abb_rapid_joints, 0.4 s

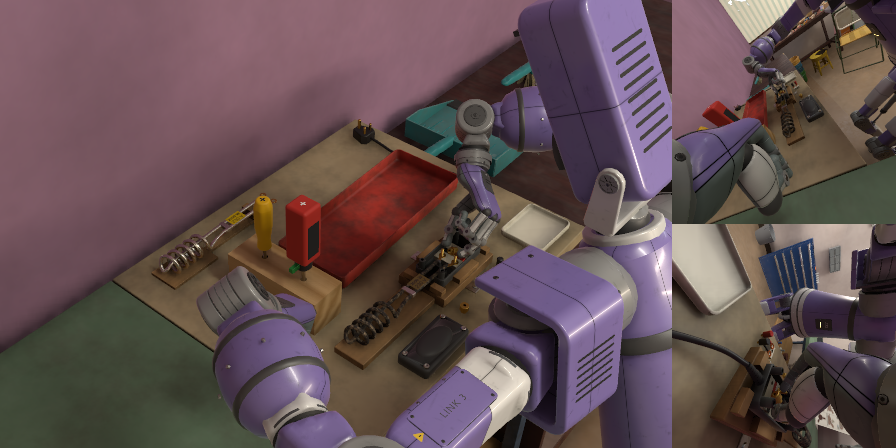R joints 109 45 -89 92 137 -84 -152, 423 -70 901, 1 69 -72, -100 2 0, 10, tips 15 29 124, 16 65 126, 6 44 74, -10 40 66. L joints 109 106 -74 119 126 -73 -59, 329 359 982, 0 0 -100, -36 93 0, 0, tips 21 -44 80, 17 -46 124, 6 -44 75, -10 -40 66. Torso joints 376. Base. Camera -335 856 1926, 58 -50 -64, -64 -77 2
T_ROB_R: MoveAbsJ [108.8,44.5,-89.1,92.4,136.7,-84.3,-152.2], vmax, fine, tool0;
T_ROB_R: g_MoveTo 10.1;
T_ROB_R: Set_thumb [15.0,29.1,124.3];
T_ROB_R: Set_index [15.5,64.9,125.7];
T_ROB_R: Set_middle [6.3,43.6,74.0];
T_ROB_R: Set_ring [-10.1,40.2,65.9];
T_ROB_L: MoveAbsJ [109.3,106.0,-73.9,118.9,126.3,-72.9,-59.1], vmax, fine, tool0;
T_ROB_L: g_MoveTo 0.0;
T_ROB_L: Set_thumb [20.9,-43.9,80.5];
T_ROB_L: Set_index [17.4,-46.4,124.0];
T_ROB_L: Set_middle [6.0,-43.7,74.5];
T_ROB_L: Set_ring [-10.1,-40.2,66.0];
Set_torso [376.1];
Set_base [0.0,0.0,0.0];

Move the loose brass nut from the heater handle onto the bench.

T_ROB_R: MoveAbsJ [108.1,44.3,-89.1,92.2,136.2,-84.0,-152.7], vmax, fine, tool0;
T_ROB_R: Set_thumb [15.2,29.5,124.3];
T_ROB_R: Set_index [14.4,64.8,125.6];
T_ROB_R: Set_ring [-10.1,40.7,65.7];
T_ROB_L: Set_thumb [21.0,-44.4,79.8];
T_ROB_L: Set_index [16.8,-47.4,124.7];
T_ROB_L: Set_middle [6.1,-43.5,75.1];
T_ROB_L: Set_ring [-10.2,-40.4,66.5];
